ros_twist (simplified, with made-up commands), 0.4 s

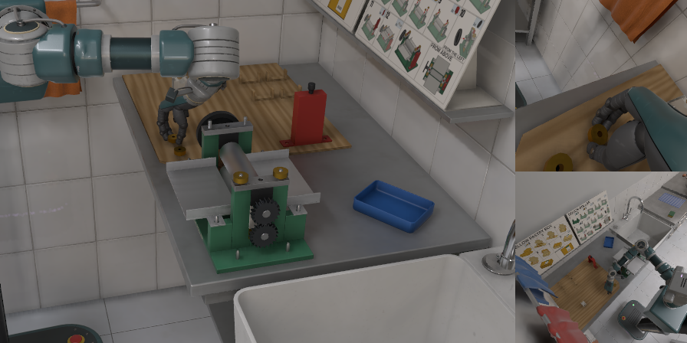R 405 84 873, -1 -1 -100, -47 88 0, 21, tips 16 27 124, 24 64 125, 6 64 125, -10 43 56, -22 42 51. Base. Camera -12 -1479 1739, 33 79 -51, 93 -35 6

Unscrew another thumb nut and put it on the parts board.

twist: {linear: {x: 0.000, y: 0.000, z: 0.000}, angular: {x: 0.00, y: 0.00, z: 0.00}}
gripper: {position: 0.026}
thumb: {thumb_x: -0.001, thumb_y: -0.030, thumb_z: 0.006}
index: {index_x: 0.002, index_y: 0.017, index_z: 0.003}
middle: {middle_x: 0.000, middle_y: 0.021, middle_z: 0.005}
ring: {ring_x: 0.000, ring_y: 0.000, ring_z: 0.000}
little: {little_x: 0.000, little_y: 0.000, little_z: 0.000}
cmd_vel: {linear: {x: 0.000, y: 0.000}, angular: {z: 0.000}}
